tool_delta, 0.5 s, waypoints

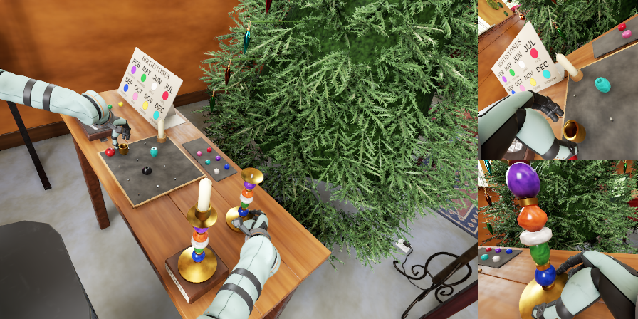R 112 643 501, -50 60 62, 77 -1 64, 38, tips 17 4 105, 15 73 106, 5 36 59. L -308 597 734, 1 100 0, -18 0 -98, 43, tips 12 -12 105, 20 -67 105, 5 -67 105. Base. Camera 662, 10 64 76, 99 -15 0

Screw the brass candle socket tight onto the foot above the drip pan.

R492498507500499501485t497511500i498489499m501500495 L501497515501499500499t500500500i500500500m500500500 B500500500
